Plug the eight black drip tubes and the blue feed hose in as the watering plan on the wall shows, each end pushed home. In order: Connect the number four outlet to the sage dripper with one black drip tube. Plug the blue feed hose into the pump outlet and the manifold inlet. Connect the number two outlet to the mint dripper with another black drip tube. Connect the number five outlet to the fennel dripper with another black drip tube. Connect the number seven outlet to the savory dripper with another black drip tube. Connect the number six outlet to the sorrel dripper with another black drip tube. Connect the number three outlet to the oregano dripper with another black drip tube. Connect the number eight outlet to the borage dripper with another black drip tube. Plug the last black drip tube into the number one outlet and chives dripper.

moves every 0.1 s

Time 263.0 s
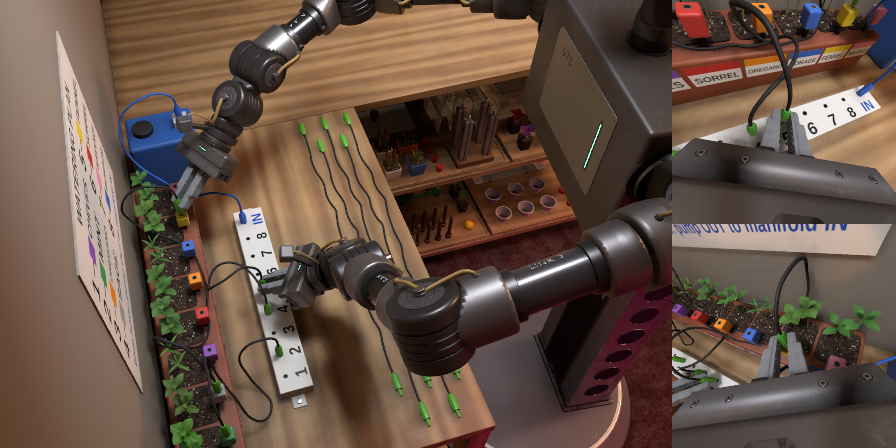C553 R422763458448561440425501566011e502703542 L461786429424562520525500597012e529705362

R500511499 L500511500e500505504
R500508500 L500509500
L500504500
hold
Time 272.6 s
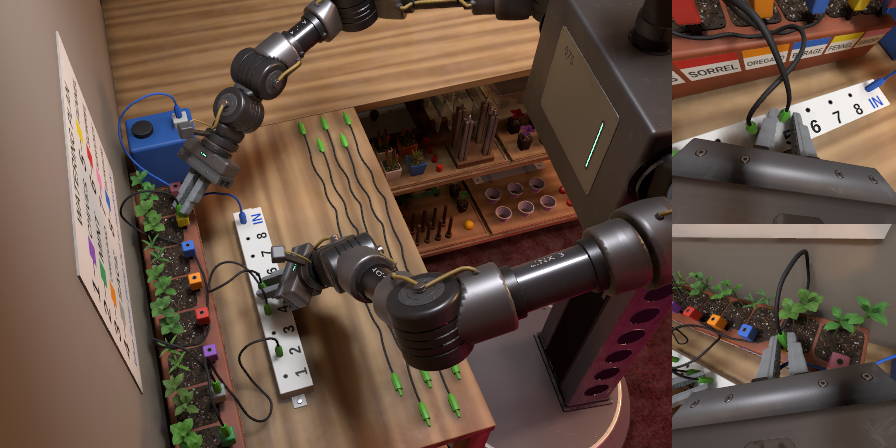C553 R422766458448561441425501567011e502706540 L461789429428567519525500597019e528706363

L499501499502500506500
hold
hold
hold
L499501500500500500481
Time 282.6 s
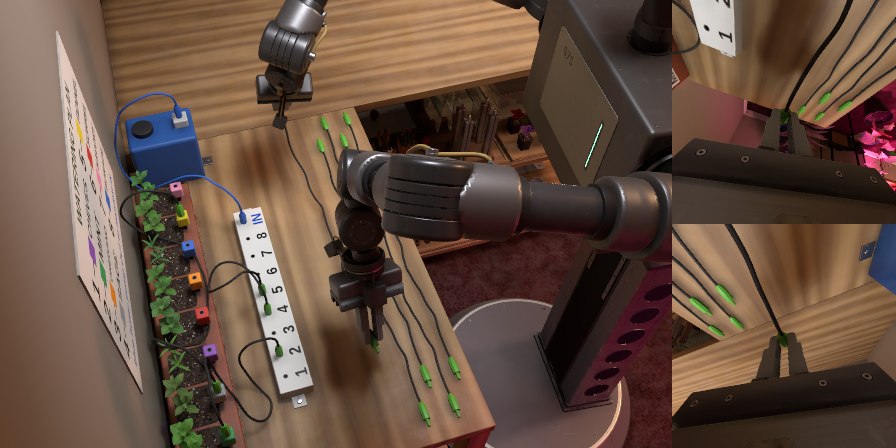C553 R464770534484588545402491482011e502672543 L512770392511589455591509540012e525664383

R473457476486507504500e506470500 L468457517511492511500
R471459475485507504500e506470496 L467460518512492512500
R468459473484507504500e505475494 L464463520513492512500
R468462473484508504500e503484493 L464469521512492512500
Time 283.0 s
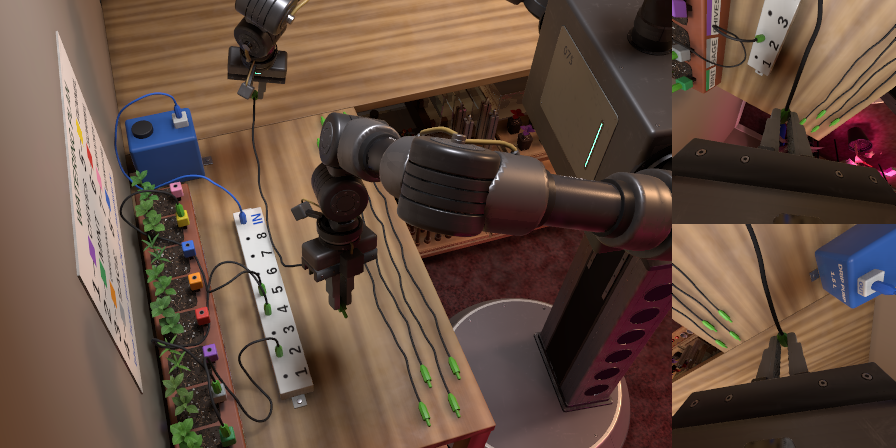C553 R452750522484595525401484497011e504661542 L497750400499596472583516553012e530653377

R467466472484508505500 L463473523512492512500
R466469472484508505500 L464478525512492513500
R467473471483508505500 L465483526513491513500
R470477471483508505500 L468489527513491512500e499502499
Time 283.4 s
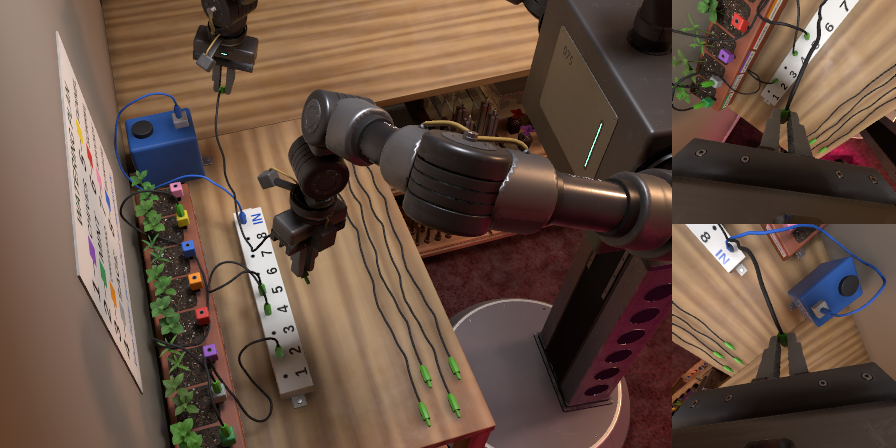C553 R438737510480598504403480513011e504658537 L481741409484598487572521566012e531650376

R472482472483508505500 L469495527512492512500e498505500
R473485473483509505500 L470499529512492513500
R475490474483509504500 L473504531513492513500
R477495474483508504500 L475509531513492512500
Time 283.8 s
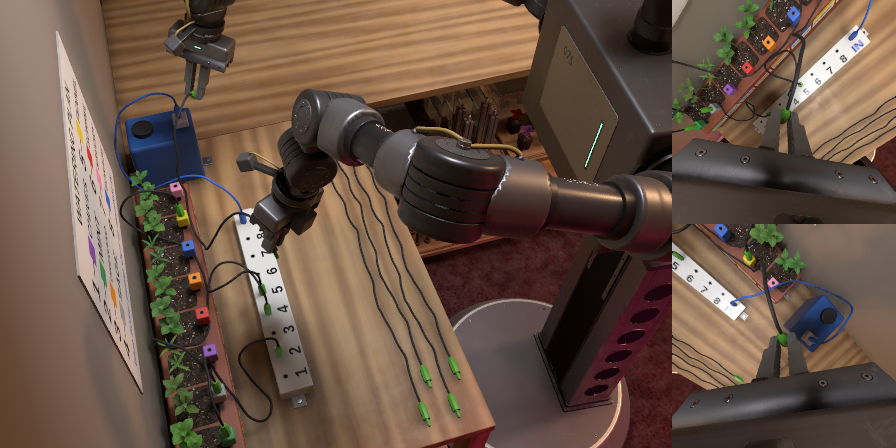C553 R428731498474595484407480530011e503661534 L469740420467594501560520578012e529654376

R479499475483508505500 L478513530513492512500
R482503476483508505500 L480518530512491513500
R485506479483509505500 L483522530512491513500e492527505
R488510480482509505500 L486526530512492513500e492530506
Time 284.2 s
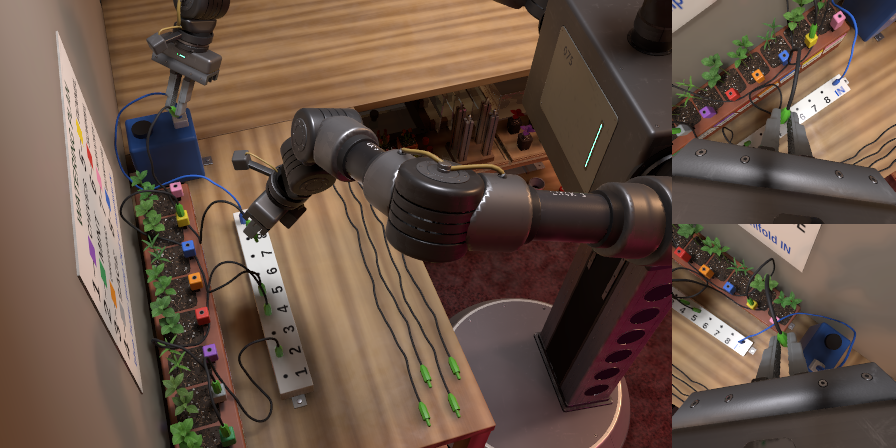C553 R420732488466587465412484545011e501668537 L459747432450586511546516587012e526664378

R490514482482508505500 L489529528513492512500e493533504
R492519482482508505500 L491532527513492512500
R494522484483508505500 L493535524512492513500
R496525486483508505500 L495537522512492513500
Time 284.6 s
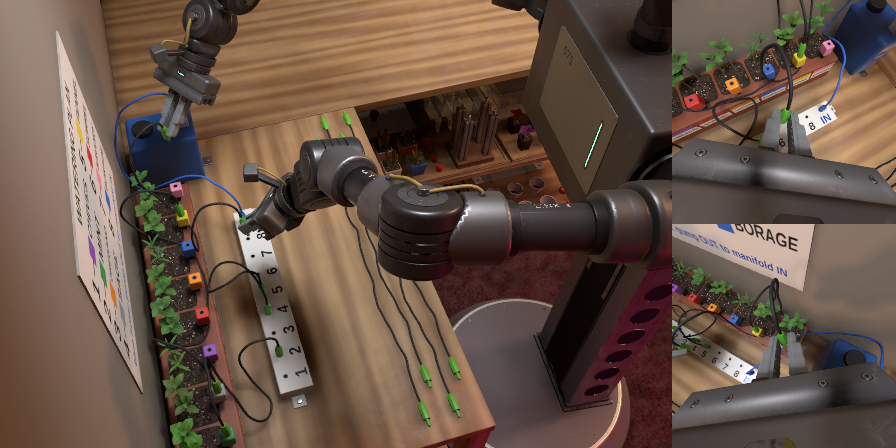C553 R417739480456574450419492558011e502681546 L454759443434573518533507594012e523679380

R497529489485508504500 L498540518511493511500e499545507
R499533492488506503500 L501541515508495508500e500540509
R500533494492504502500 L502538510505497505500e501532510
R501529497 L503531506
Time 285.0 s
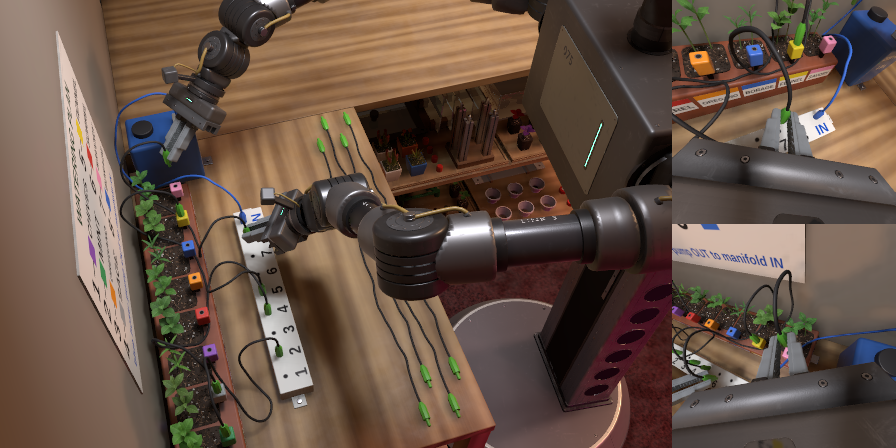C553 R416750477449564442425499566011e504696551 L454773449425563520525500597012e523696384

R501519498499500501500 L502520502
R501510499 L502511501
hold
R500501500 L501501500
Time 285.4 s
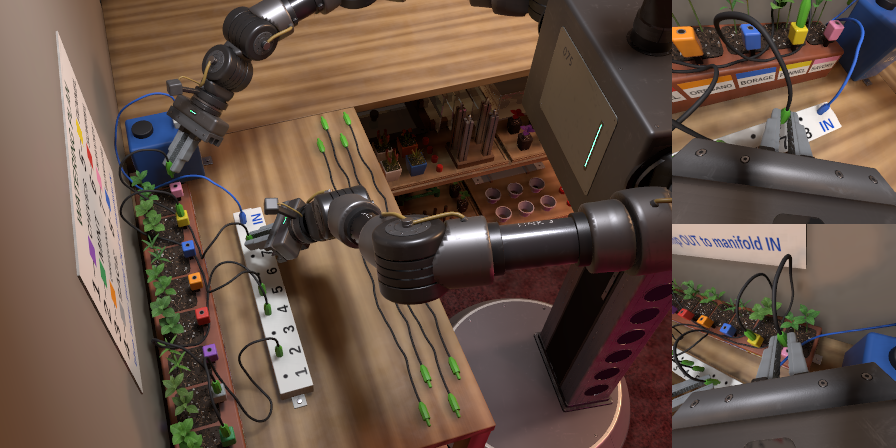C553 R416757476448562441425500566011e504700550 L454780450424562520525499597012e523700385

hold
hold
hold
R502507499499500500500 L501507500
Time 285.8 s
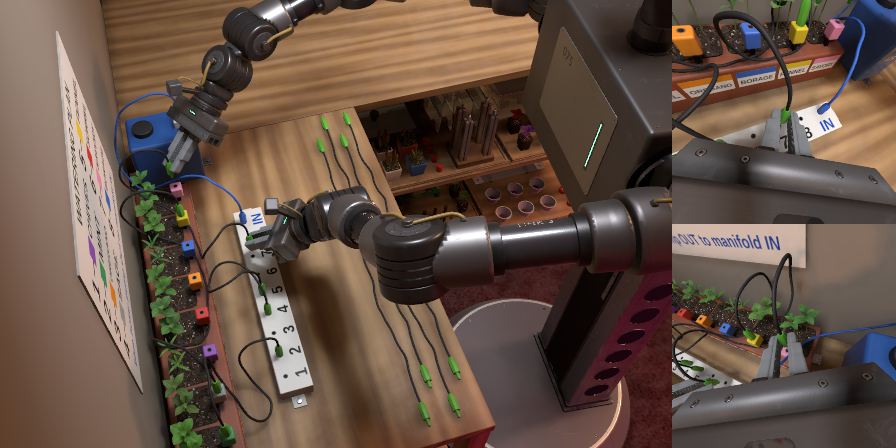C553 R416757476448562441425500566011e504700550 L454781450424562520525499597012e523700385

R502514499 L501513500501500501500
R501516500499500500500 L501515500
R500512500 L500512499
R500511500 L500511499
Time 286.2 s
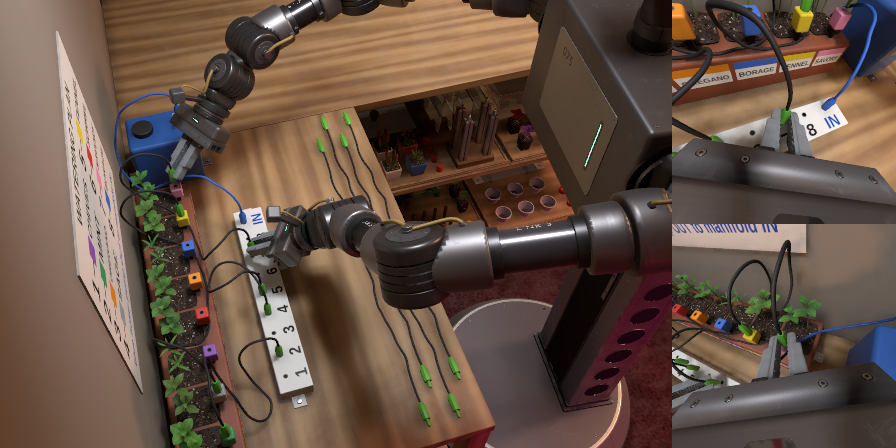C553 R416763476448562441425501566011e504704550 L454786450424561520525499597012e524704385

R500511500 L500511500e501505506
R501508500 L500508500e501504505
L501506500
hold
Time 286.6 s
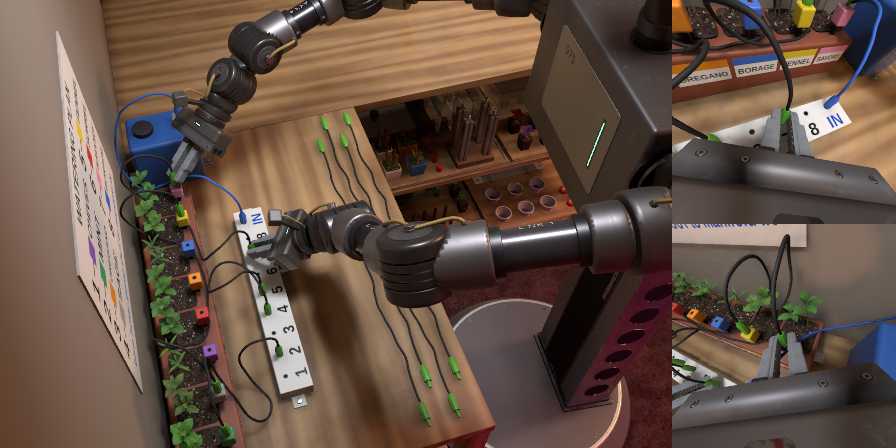C553 R416764476447560440425500567011e505705549 L454787450422560520525499597012e524706387

hold
R500506500
hold
hold
R500514500502500497500 L500513500499500497500
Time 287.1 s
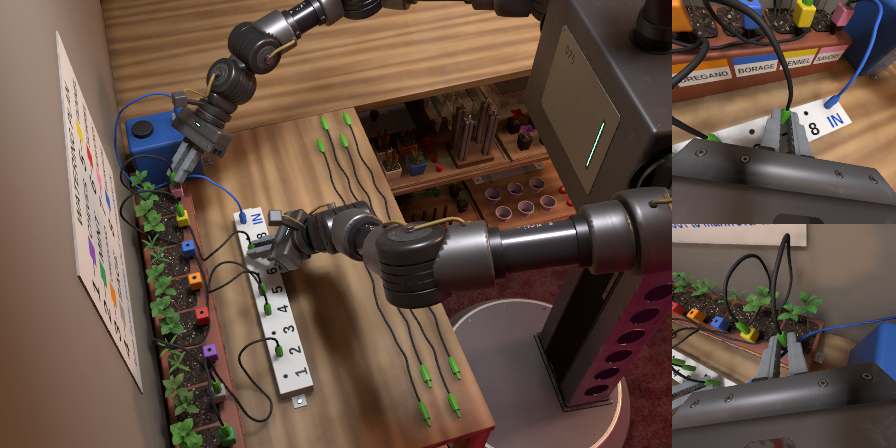C553 R416764476447560440425500566011e505706549 L454788450423560520525499597012e524706386

R500522500503500496500 L500520500499500496500
R500526500504500496500 L500522500499500495500
R500530500504500495500 L500526500498501494500
R500531500 L500528500e504516501
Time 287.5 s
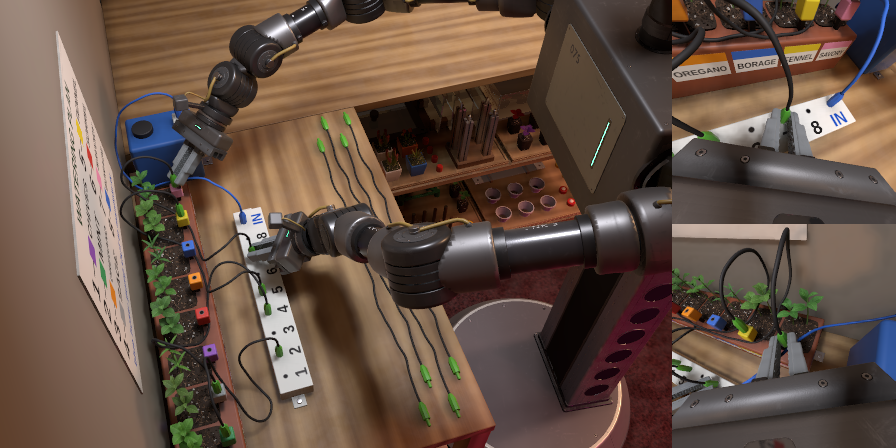C553 R416766476446561442426499567011e504707547 L454790450422560520524499597012e525709388

R500530500 L500524500e503515500
L500524500e503512501
R500526500 L500522500
R500513500502499496500 L500511500499501495500
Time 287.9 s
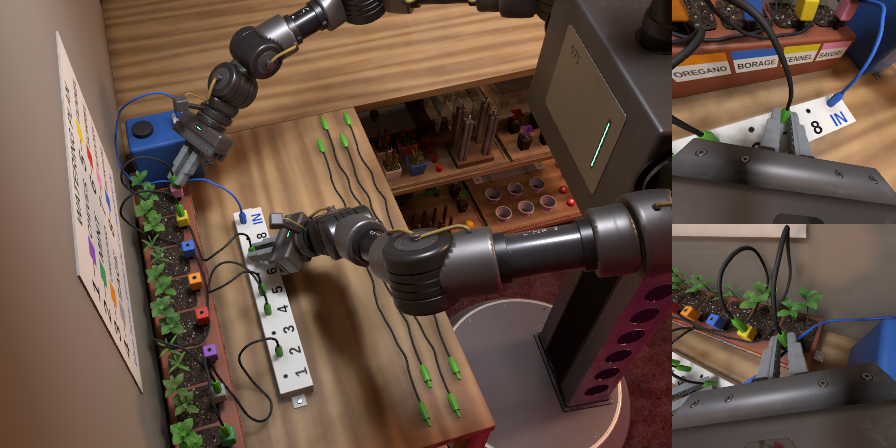C553 R416767476446561442426499567011e504707546 L454790450422559520524499597012e525711387

R500500500500499498500 L500500500499501497500
R500497500 L500497500499501498500
R500497500500499499500
hold
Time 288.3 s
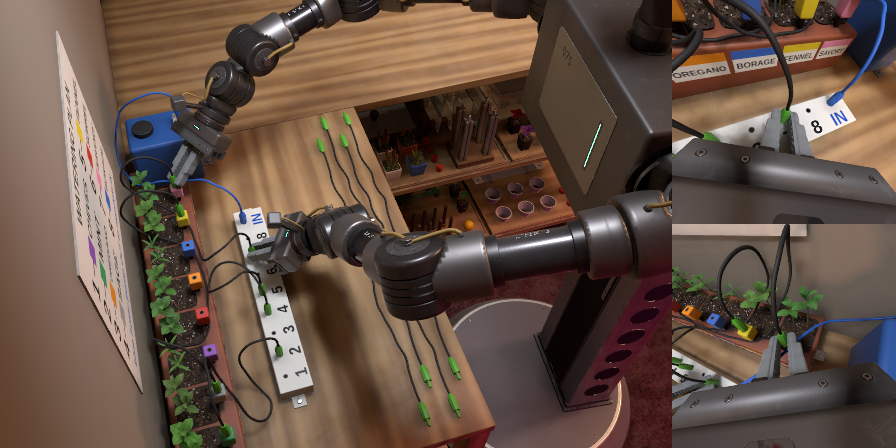C553 R416767476448562441425501566011e504706548 L454790450424561520525499597012e525710385

R501497501 L500497500
hold
hold
R501497501499500501510 L501497500500500501510
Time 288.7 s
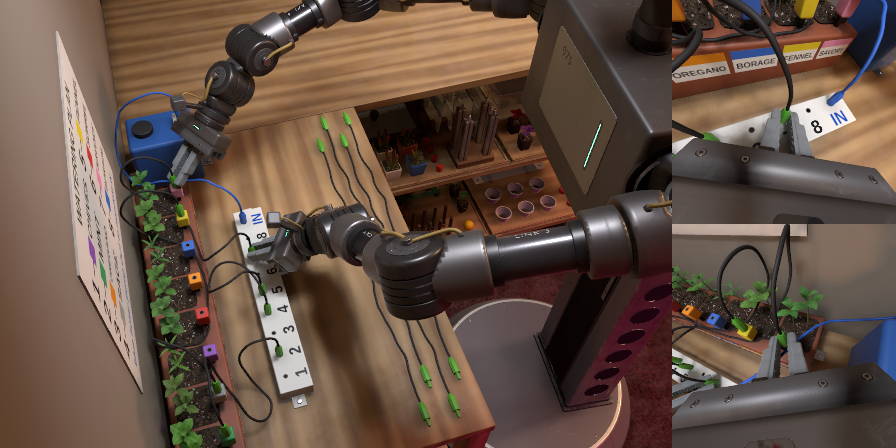C553 R416767476448562441425501566011e504706548 L454790450424562520525499597012e525709385

R501497500499500501508 L501497500500500501508
hold
hold
R507496506501500499500e502492510 L508495496500501499500
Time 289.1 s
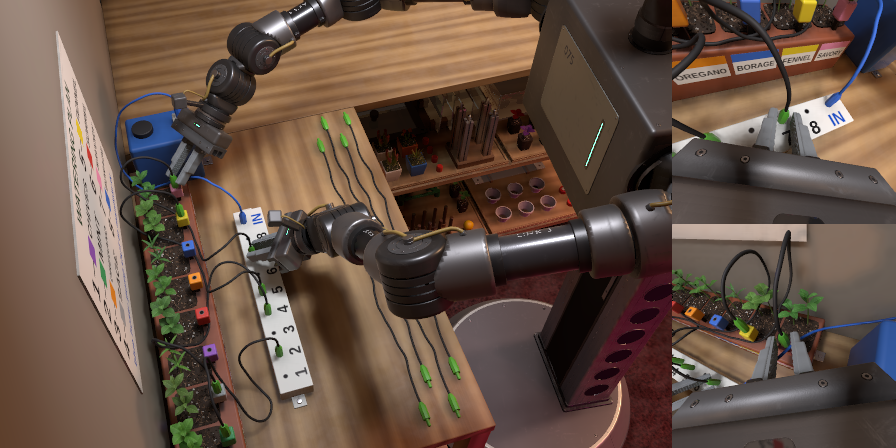C553 R417765476448561441425500566019e505706549 L455789450423561520525499597020e525709385

R518487515504498498500 L521483489498502497500e497480481
R527481521508496498500 L531474484494503494500e496470476
R530483520513493497500 L534475483491506491500e497468481
R529489517516492496500 L532479481488508489500
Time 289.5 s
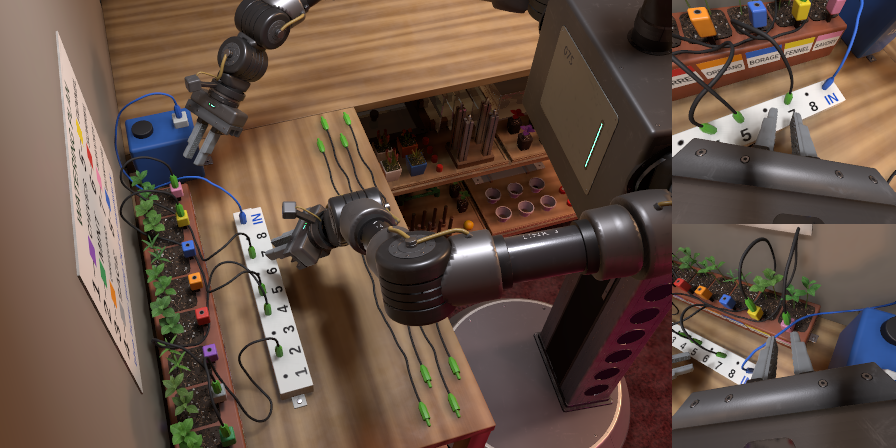C553 R425760484452569445422495562019e507697558 L465780446429568520530503595020e524699377

R527493516517491495500 L529483478487508488500
R528497516517491495500 L529484475487508487500
R530498517517491495500 L531485474487508487500e501467492
R533499517517492495500 L532485472487509487500e501468492
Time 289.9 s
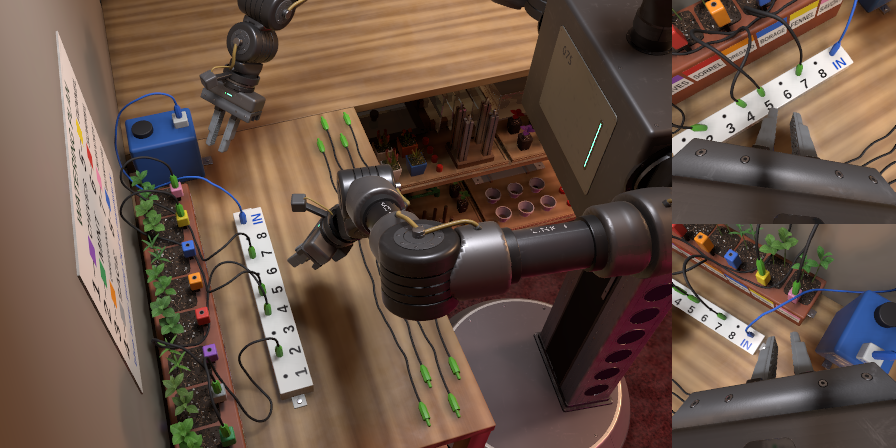C553 R436757491462582458414486550019e507687561 L477773436444582515542513590020e524686372

R533501517517492495500 L533488471487509487500e503470492
R533504517517491495500 L533491468487508487500
R531505517517491496500 L532492467487508487500
R532507517517491496500 L532495467487508487500
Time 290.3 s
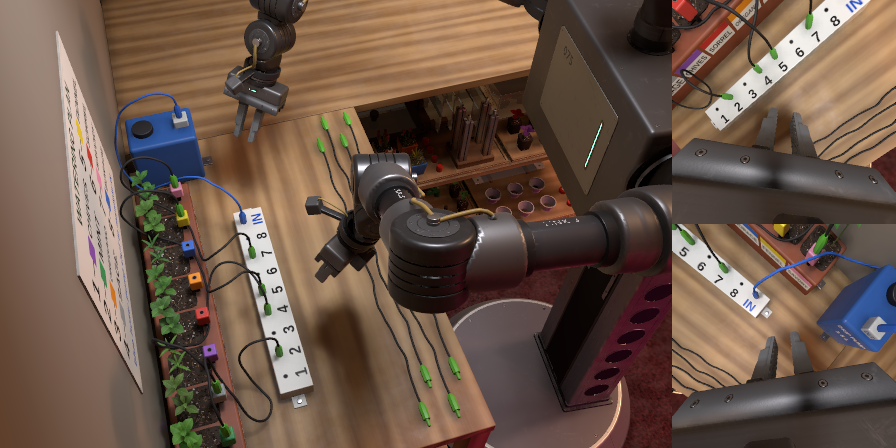C553 R451759499471593477408480534019e508681562 L492768423463593504557519580020e526675368

R533509517517492495500 L533496466487508487500
R532510517518492495500e496489490 L533499465487509487500e504485495
R532513517518492495500e495490488 L532501464487509487500
R530514516517491495500e494493486 L531505464487508487500
